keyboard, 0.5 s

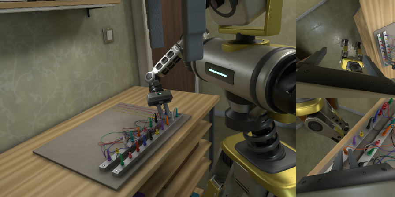R 36 446 922, 21 67 -71, -96 0 -29, 17. L 27 44 308, 0 100 0, -29 0 96, 110. Base. Camera 1312, -3 36 93, 100 10 0

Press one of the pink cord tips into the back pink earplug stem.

R> a9 r34 w37 i6 e11 l17
